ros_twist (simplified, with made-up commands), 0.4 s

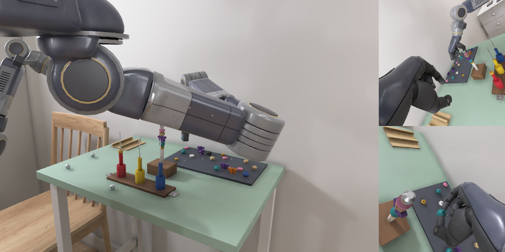R 553 -111 103, 2 1 -100, 82 57 3, 4, tips 18 33 106, 18 60 108, 7 44 66, -10 40 59, -21 39 53. L 399 184 242, 25 -36 -90, -51 74 -44, 14, tips 15 -27 125, 15 -68 126, 6 -44 74, -10 -40 66, -22 -39 60. Base. Camera -215 -558 391, 84 47 -26, 49 -87 2

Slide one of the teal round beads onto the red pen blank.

right_twist: {linear: {x: -0.129, y: 0.093, z: 0.214}, angular: {x: 0.00, y: 0.01, z: -0.11}}
right_gripper: {position: 0.000}
right_thumb: {thumb_x: 0.000, thumb_y: 0.000, thumb_z: 0.000}
right_index: {index_x: 0.000, index_y: 0.000, index_z: 0.000}
right_middle: {middle_x: 0.000, middle_y: 0.003, middle_z: -0.008}
right_ring: {ring_x: -0.002, ring_y: 0.004, ring_z: -0.004}
right_little: {little_x: -0.001, little_y: 0.002, little_z: -0.004}
left_twist: {linear: {x: 0.000, y: 0.000, z: 0.000}, angular: {x: 0.00, y: 0.00, z: 0.00}}
left_gripper: {position: 0.014}
left_thumb: {thumb_x: 0.000, thumb_y: 0.000, thumb_z: 0.000}
left_index: {index_x: 0.000, index_y: 0.000, index_z: 0.000}
left_middle: {middle_x: 0.000, middle_y: 0.000, middle_z: 0.000}
left_ring: {ring_x: 0.000, ring_y: 0.000, ring_z: 0.000}
left_little: {little_x: 0.000, little_y: 0.000, little_z: 0.000}
cmd_vel: {linear: {x: 0.000, y: 0.000}, angular: {z: 0.000}}
